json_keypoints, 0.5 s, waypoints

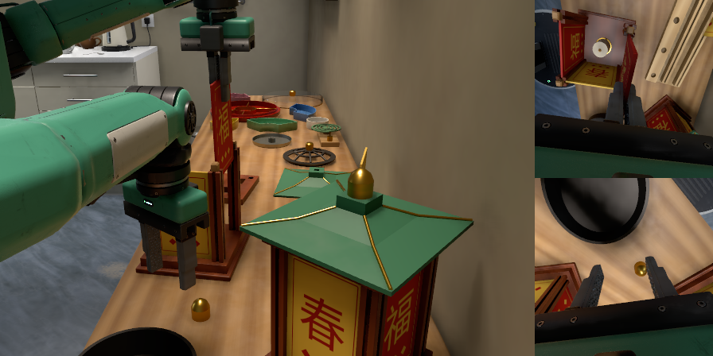R 459 -136 129, 0 1 -100, -77 64 1, 56. L 514 115 315, 1 5 -100, 98 -18 0, 3. Base. Camera 582 -688 472, 1 93 -36, 100 -1 0
{"right": {"points": [459.2, -136.9, 249.5, 488.1, -160.1, 129.2, 430.0, -111.6, 129.8]}, "left": {"points": [512.0, 109.0, 434.7, 524.9, 112.7, 314.9, 502.1, 117.0, 314.8]}, "base": [0.0, 0.0, 0.000]}

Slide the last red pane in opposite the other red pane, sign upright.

{"right": {"points": [459.4, -136.1, 249.5, 488.2, -159.3, 129.3, 430.1, -110.9, 129.8]}, "left": {"points": [512.7, 122.2, 339.9, 523.1, 120.5, 220.0, 503.4, 124.2, 219.9]}, "base": [-0.1, 0.0, 0.000]}
